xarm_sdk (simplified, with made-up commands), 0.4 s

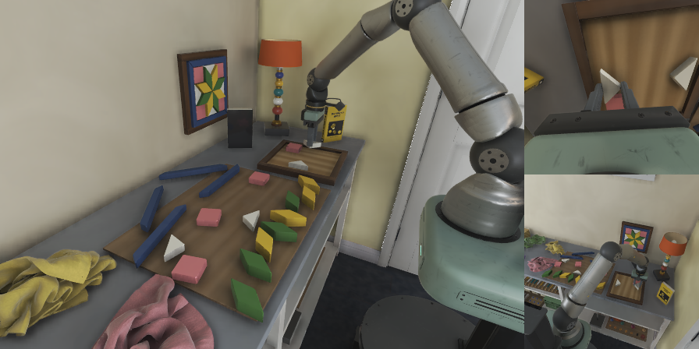R 527 -291 57, 0 0 -100, -4 100 0, 33. Base. Camera 246 719 446, 38 -80 -46, -90 -44 3
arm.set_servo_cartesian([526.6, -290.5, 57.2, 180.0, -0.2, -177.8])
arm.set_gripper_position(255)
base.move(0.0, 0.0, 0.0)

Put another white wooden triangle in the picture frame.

arm.set_servo_cartesian([526.2, -292.7, 44.8, 180.0, -0.2, -177.6])
arm.set_gripper_position(210)
base.move(-0.2, 0.0, 0.0)
